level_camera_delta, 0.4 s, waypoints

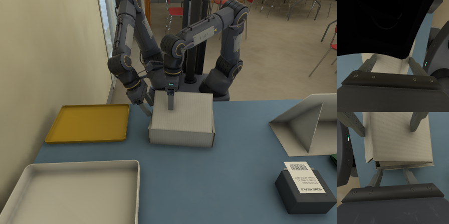R -70 575 724, 46 89 -4, -9 0 -100, 60. L 20 522 719, 0 100 -1, 9 1 100, 92. Base. Camera 665, 1 63 77, 100 -1 0

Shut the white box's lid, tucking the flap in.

R500514502501501502501 L500525485490500501499 B500500500
